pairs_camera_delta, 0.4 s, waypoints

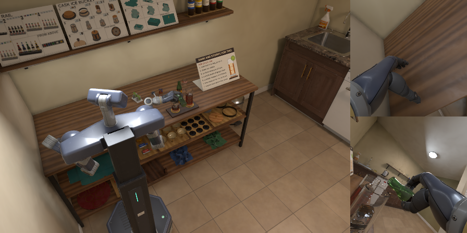R 34 -136 1844, 84 26 48, 51 -67 -53, 38, tips 15 19 124, 23 72 125, 6 72 125, -10 43 56, -22 42 51. L -770 230 1672, 6 73 68, 45 59 -67, 96, tips 15 12 123, 21 -106 124, 4 -106 125, -13 -107 122, -28 -104 102. Base. Camera 1328, -3 -74 -67

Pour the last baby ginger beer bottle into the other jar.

R: position x=+0 y=-3 z=-2 rotation rx=-4.3 ry=+2.0 rz=-2.0 grip=-15 thumb thumb_x=+3 thumb_y=+31 thumb_z=-9 index index_x=-2 index_y=-17 index_z=-4 middle middle_x=+0 middle_y=-14 middle_z=-5 ring ring_x=+0 ring_y=+0 ring_z=+0 little little_x=+0 little_y=+0 little_z=+0 | L: position x=+0 y=+0 z=+0 | base forward=+0 left=+0 turn_left=+0.0
